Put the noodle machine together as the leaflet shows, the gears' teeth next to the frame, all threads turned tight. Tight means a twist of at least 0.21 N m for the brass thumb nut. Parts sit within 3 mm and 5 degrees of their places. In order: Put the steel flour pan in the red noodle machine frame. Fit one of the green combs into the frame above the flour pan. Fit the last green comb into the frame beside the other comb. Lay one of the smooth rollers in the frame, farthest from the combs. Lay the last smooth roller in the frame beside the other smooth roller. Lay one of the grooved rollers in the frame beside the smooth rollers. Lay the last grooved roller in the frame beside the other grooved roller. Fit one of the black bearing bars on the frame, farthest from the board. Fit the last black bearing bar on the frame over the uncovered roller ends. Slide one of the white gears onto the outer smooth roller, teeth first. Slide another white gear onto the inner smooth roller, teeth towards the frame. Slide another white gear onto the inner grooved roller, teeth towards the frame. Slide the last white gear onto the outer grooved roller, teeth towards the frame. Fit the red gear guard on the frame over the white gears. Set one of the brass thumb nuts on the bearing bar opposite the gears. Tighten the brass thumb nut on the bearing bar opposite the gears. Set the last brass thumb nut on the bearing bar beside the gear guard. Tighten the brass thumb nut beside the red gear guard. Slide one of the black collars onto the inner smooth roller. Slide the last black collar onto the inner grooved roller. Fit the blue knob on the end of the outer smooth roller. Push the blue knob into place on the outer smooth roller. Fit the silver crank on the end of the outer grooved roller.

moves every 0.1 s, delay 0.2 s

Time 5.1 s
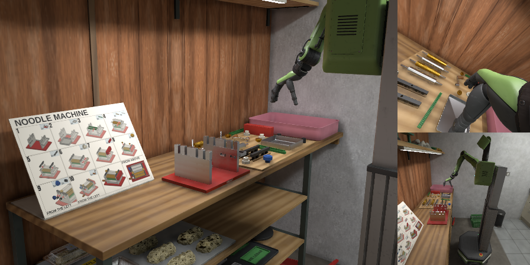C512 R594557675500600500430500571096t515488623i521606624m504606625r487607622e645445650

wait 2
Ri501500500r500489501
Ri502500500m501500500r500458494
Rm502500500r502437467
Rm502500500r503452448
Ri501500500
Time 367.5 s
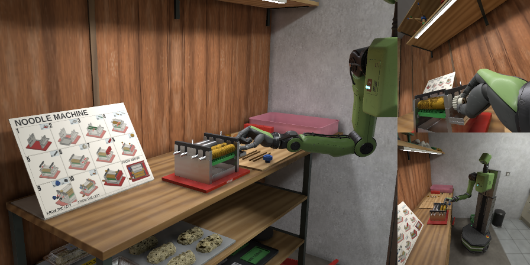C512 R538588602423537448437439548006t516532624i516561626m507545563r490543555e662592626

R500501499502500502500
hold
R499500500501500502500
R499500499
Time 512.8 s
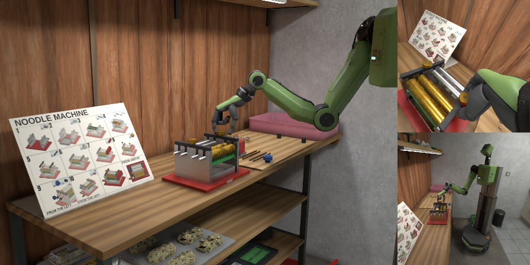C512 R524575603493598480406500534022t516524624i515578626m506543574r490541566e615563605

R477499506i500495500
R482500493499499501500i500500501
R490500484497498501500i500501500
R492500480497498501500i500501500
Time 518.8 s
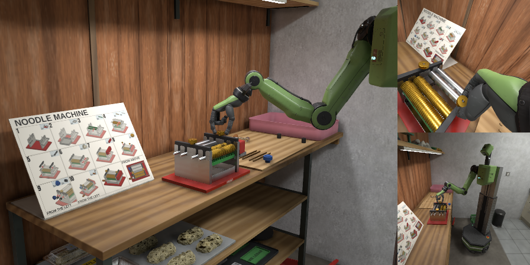C512 R521575604493598480406501534016t515526624i515570626m506543574r490541566e613561605

Rt501511497i501488497r500500499
Rt503527491i504473490m500500497r500500497
Rt505541481i507461480
Rt506542480i508461479m500500497r500500497
Rt506542479i508460478m500500497r500500497
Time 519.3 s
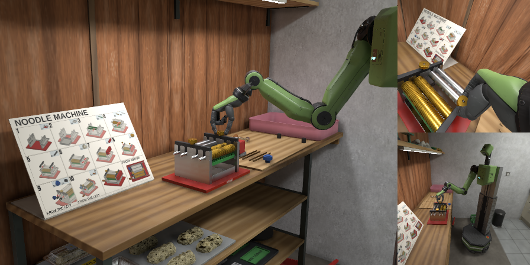C512 R521575603493598479406501534012t514528624i515566625m506543572r490541564e613561605

Rm500500497r500500497
Rm500500497r500500497
Rm500500497r500501497
R500500500498502501500
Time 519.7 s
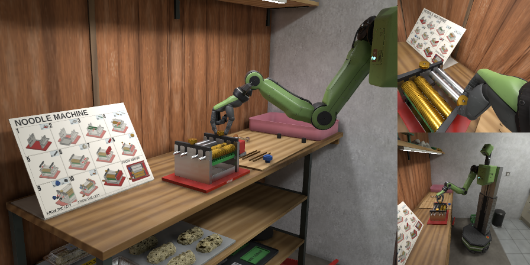C512 R521575603493598479406501534011t514529624i515566625m506543568r490541560e613561605

R500500500496505502500m500500497r500501498
R500500501494508502500
R500500501493509503500t508541479m500501498r500501498
R501500501494509503500
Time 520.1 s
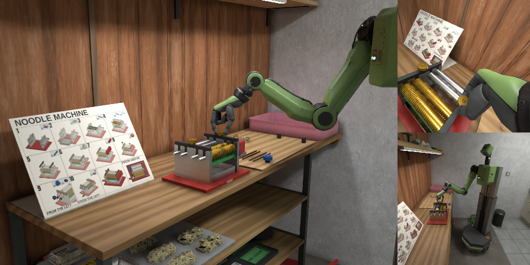C512 R521575603490597476408500538011t513529624i515566625m506543565r490542557e614562605

R501500501495507503500
R500500501497505502500
R500500501
hold
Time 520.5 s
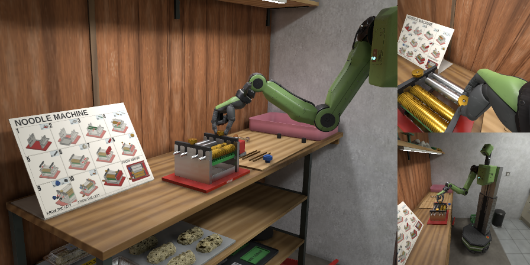C512 R521575603484594470412501548011t511530623i516566625m506544564r490543556e617563606

R500500501500500500500
hold
hold
R501500502497504502500
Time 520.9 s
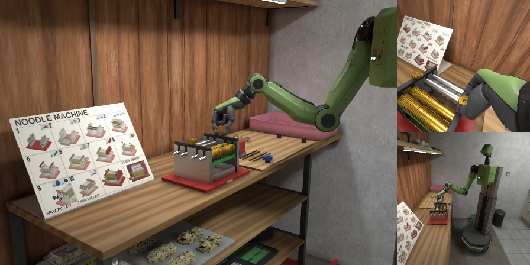C512 R521576603483593469413501549010t516530623i516565625m506544563r490543556e617563606

R502500503494508503500
R503500503493509505500
R503500503492509506500
R503500503492509505500
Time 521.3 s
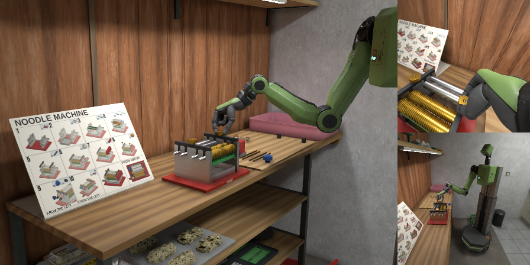C512 R521576603478591465417501555010t516530623i516565625m506544563r490543556e619564606

R503500503494507504500
R503500503497504503500
hold
hold
